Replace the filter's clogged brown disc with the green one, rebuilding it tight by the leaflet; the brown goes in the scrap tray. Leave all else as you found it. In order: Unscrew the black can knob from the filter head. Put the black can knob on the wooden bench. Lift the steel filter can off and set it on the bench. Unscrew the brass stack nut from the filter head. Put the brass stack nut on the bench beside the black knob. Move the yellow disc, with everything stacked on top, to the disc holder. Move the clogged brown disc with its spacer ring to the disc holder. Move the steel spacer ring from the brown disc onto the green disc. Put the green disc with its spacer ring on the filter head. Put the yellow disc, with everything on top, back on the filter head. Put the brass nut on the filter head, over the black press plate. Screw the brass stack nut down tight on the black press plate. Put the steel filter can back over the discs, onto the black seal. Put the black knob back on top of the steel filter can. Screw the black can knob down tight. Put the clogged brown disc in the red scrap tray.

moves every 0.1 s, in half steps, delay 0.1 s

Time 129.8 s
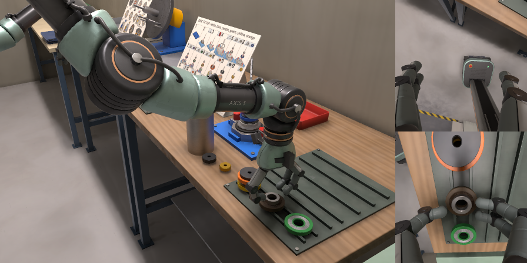C529 R538631406500600500587500550043t500470629i512529631m488529631e470545373 L389595548500600500576500435126t500575645i512426647m488426647e339563492

R496510501
R497510499
R497508499
hold
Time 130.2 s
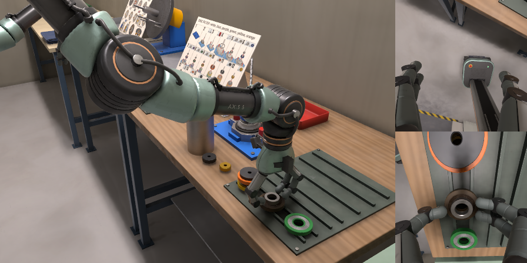C529 R538633406500600500587500550043t500470629i512529631m488529631e470546375 L389595548500600500576500435126t500575645i512426647m488426647e339563492

hold
Rt500505500i500496500m500496500
Ri500495500m500495500
Rt500505500i500495500m500495500
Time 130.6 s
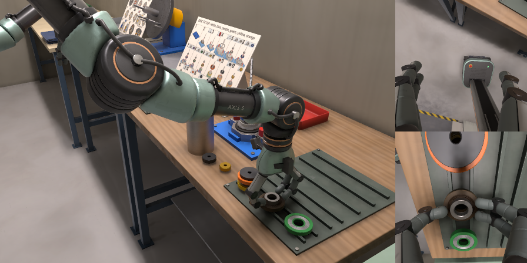C529 R538634406500600500587500550039t500472629i512528630m488528630e470546376 L388595548500600500576500435126t500575645i512426647m488426647e339563492

Rt500503500i500495500m500495500
Ri500495500m500495500
Rt500502500i500501500m500495500
Rt500503500
